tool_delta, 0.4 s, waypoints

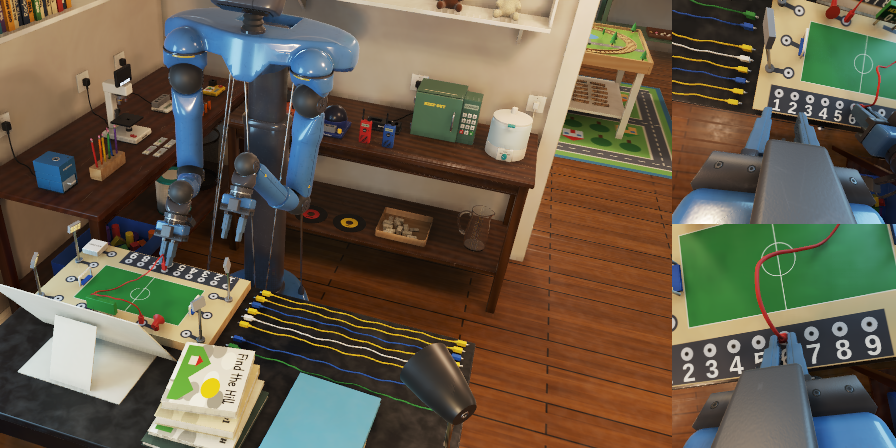R -438 1247 1628, -15 84 -52, -96 1 28, 12. L -231 1132 1624, -15 84 -52, -96 0 27, 35. Base. Camera 1306, 4 55 84, 100 -8 0

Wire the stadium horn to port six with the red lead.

R494502508500498499488 L501500501500499500500 B500500500
